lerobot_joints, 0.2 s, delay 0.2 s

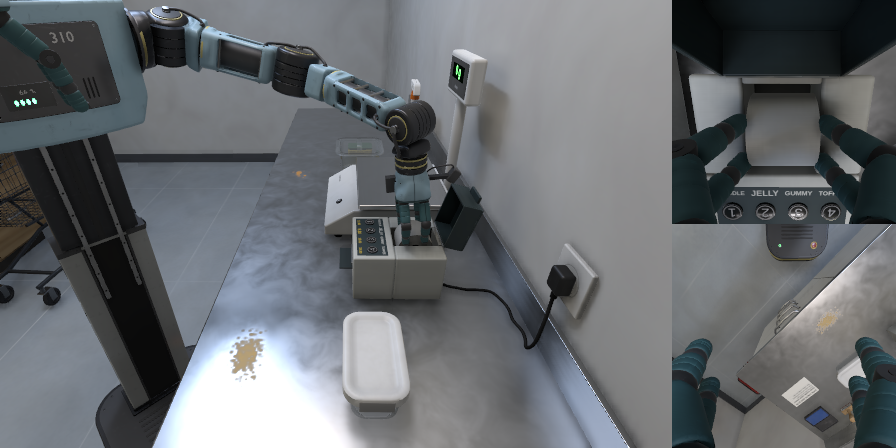R joints 123 30 -95 92 119 -100 -27, 443 -93 1348, 0 0 -100, 0 100 0, 112, tips 19 -66 131, 19 66 131, -19 66 131, -19 -66 131. L joints 69 46 -74 50 -106 77 -42, 590 446 1029, 8 8 -99, 70 -71 0, 53, tips 19 34 131, 19 -36 131, -19 -35 131, -19 34 131. Torso joints 880. Camera 953 -109 1440, -62 58 -52, 69 72 -1
{"right_j1.pos": 122.6, "right_j2.pos": 29.9, "right_j3.pos": -94.9, "right_j4.pos": 91.8, "right_j5.pos": 118.7, "right_j6.pos": -100.4, "right_j7.pos": -26.6, "right_grip.pos": 100, "right_thumb_x.pos": 18.6, "right_thumb_y.pos": -65.9, "right_thumb_z.pos": 131.2, "right_index_x.pos": 18.6, "right_index_y.pos": 65.7, "right_index_z.pos": 131.2, "right_middle_x.pos": -18.6, "right_middle_y.pos": 65.7, "right_middle_z.pos": 131.2, "right_ring_x.pos": -18.6, "right_ring_y.pos": -65.7, "right_ring_z.pos": 131.2, "left_j1.pos": 69.1, "left_j2.pos": 46.0, "left_j3.pos": -73.9, "left_j4.pos": 49.8, "left_j5.pos": -106.3, "left_j6.pos": 76.8, "left_j7.pos": -41.7, "left_grip.pos": 47, "left_thumb_x.pos": 18.6, "left_thumb_y.pos": 33.6, "left_thumb_z.pos": 130.6, "left_index_x.pos": 18.6, "left_index_y.pos": -35.6, "left_index_z.pos": 131.0, "left_middle_x.pos": -18.6, "left_middle_y.pos": -35.2, "left_middle_z.pos": 130.9, "left_ring_x.pos": -18.6, "left_ring_y.pos": 34.0, "left_ring_z.pos": 130.9, "t1.pos": 880.1}

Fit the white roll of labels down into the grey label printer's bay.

{"right_j1.pos": 122.7, "right_j2.pos": 30.0, "right_j3.pos": -94.9, "right_j4.pos": 92.0, "right_j5.pos": 118.7, "right_j6.pos": -100.4, "right_j7.pos": -26.5, "right_grip.pos": 100, "right_thumb_x.pos": 18.6, "right_thumb_y.pos": -65.8, "right_thumb_z.pos": 131.2, "right_index_x.pos": 18.6, "right_index_y.pos": 65.7, "right_index_z.pos": 131.2, "right_middle_x.pos": -18.6, "right_middle_y.pos": 65.7, "right_middle_z.pos": 131.2, "right_ring_x.pos": -18.6, "right_ring_y.pos": -65.7, "right_ring_z.pos": 131.2, "left_j1.pos": 72.1, "left_j2.pos": 49.9, "left_j3.pos": -73.8, "left_j4.pos": 57.3, "left_j5.pos": -107.9, "left_j6.pos": 80.2, "left_j7.pos": -38.2, "left_grip.pos": 60, "left_thumb_x.pos": 18.6, "left_thumb_y.pos": 42.8, "left_thumb_z.pos": 131.2, "left_index_x.pos": 18.6, "left_index_y.pos": -44.3, "left_index_z.pos": 131.1, "left_middle_x.pos": -18.6, "left_middle_y.pos": -44.1, "left_middle_z.pos": 131.0, "left_ring_x.pos": -18.6, "left_ring_y.pos": 43.0, "left_ring_z.pos": 131.0, "t1.pos": 880.2}
